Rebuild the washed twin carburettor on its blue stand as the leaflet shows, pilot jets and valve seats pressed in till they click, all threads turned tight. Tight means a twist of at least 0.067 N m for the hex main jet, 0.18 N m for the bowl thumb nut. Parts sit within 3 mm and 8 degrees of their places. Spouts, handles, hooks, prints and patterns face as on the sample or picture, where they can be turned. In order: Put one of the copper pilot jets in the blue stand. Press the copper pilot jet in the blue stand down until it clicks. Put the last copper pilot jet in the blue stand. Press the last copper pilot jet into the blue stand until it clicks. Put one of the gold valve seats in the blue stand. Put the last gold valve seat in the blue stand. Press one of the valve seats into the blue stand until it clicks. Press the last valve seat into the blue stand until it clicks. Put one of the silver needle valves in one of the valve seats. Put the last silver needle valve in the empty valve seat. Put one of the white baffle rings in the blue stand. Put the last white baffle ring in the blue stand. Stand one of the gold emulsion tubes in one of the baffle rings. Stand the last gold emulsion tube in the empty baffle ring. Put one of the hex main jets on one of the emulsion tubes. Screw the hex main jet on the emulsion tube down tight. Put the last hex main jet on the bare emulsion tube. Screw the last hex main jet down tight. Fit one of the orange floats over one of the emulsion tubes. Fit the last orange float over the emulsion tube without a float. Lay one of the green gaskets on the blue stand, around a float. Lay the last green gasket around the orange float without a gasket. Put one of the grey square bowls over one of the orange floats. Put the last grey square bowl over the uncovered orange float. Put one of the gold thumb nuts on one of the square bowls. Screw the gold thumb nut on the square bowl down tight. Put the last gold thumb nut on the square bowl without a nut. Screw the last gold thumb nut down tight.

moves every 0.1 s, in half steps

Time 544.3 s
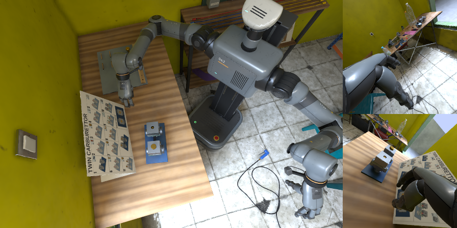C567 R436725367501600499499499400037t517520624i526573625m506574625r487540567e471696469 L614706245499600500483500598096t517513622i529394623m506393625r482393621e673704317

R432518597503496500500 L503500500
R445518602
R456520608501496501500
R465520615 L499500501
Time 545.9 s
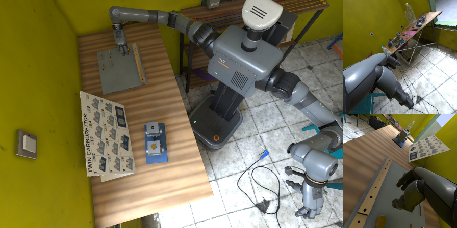C567 R416743469501600499508499400037t517520624i526573625m506574625r487540567e496706491 L614706245499600500483500598096t517513622i529394623m506393625r482393621e673704317

R490526589501496499500
R491528572
R494532544e490490495
R497530517 L500500500
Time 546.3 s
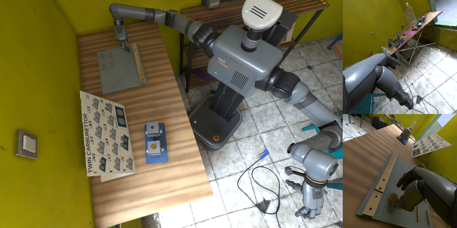C567 R414749482501600499510499401037t517520624i526573625m506574625r487540567e493704489 L614706245500600500483500598096t517513622i529394623m506393625r482393621e673704317

R498518504
hold
hold
L499500501
R501500501
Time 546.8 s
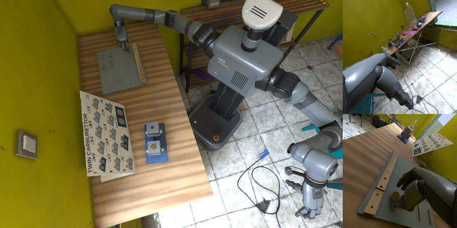C567 R414751482501600499510499400037t517520624i526573625m506574625r487540567e492704489 L614706245500600500483500598096t517513622i529394623m506393625r482393621e673704317

hold
hold
hold
R497510497
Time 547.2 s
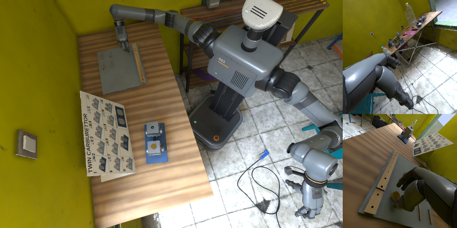C567 R414751482501600499510499400037t517520624i526573625m506574625r487540567e493704489 L614706245500600500483500598096t517513622i529394623m506393625r482393621e673704317

R496520496
R497522497
R499520499
R500512500
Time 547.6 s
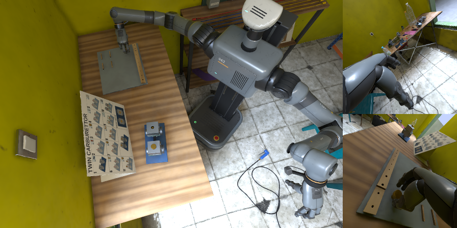C567 R414755482501600499510499400037t517520624i526573625m506574625r487540567e492705488 L614706245500600500483500598096t517513622i529394623m506393625r482393621e673704317

hold
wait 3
Rt500505500i499495500m500495500
hold
Rt500505500i499494500m500495500
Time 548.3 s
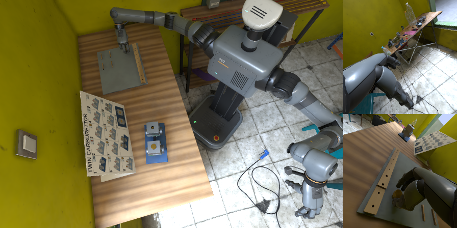C567 R414756482501600499510499400030t517524624i526570625m506570625r487540567e492706488 L614706245500600500483500598096t517513622i529394623m506393625r482393621e673704317

Rt500504500i499494500m500494500
Rt500504500i499494500m500495500
Rt500501500i499494500m500494500
Ri500498499m500499499
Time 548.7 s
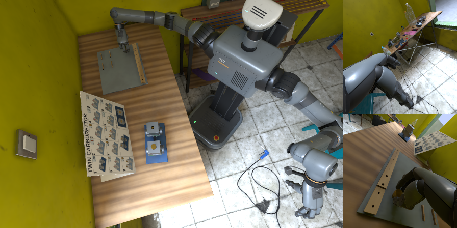C567 R414755482501600499510499400022t517526624i525564625m506565625r487540567e492706488 L614706245500600500483500598096t517513622i529394623m506393625r482393621e673704317

Rt500506499i500497499m500498499r500500499
Rt501511497i500496498m500498498r500500497
Rt501513497i500495499m500496499
Rm500496498r500500497
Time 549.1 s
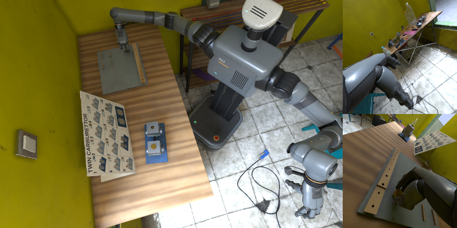C567 R414756482501600499510499400021t517527623i525564625m506565624r487540564e492706488 L614706246500600500483500598096t517513622i529394623m506393625r482393621e673704317

Ri499493498m500495498r500500497
Rr500500497
Rr500500497
hold
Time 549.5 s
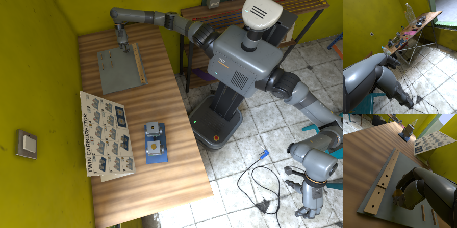C567 R414756482501600499510499400020t517527624i525564625m506565624r487540561e492706488 L614706245500600500483500598096t517513622i529394623m506393625r482393621e673704317

R500490500r500501497
R500476500
R505462490500496500500
R511452473500490500500r500501499 L501500499
